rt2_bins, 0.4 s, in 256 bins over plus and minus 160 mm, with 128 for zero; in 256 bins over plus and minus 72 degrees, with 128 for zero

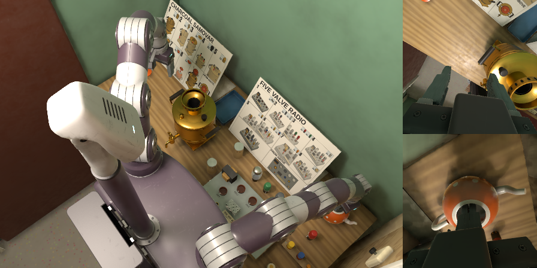R 577 -287 68, -1 0 -100, -26 -97 0, 1. L 343 486 333, 0 1 -100, 43 -90 -1, 66. Base. Camera -80 -311 1483, 28 37 -88, 78 -62 -2

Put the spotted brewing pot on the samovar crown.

0 126 128 128 129 128 128 171 128 128 128 128 128 128 75 128 128 128
